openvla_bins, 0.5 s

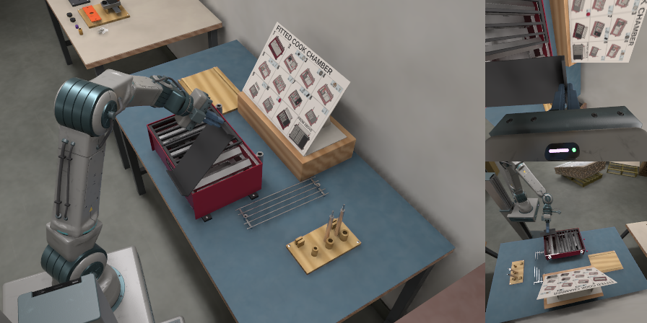R -74 -119 1354, 70 31 65, 60 -74 -29, 5. Base. Camera 1252, 0 -68 -74

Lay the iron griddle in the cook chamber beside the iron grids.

169 143 177 94 83 170 0 128 128 128
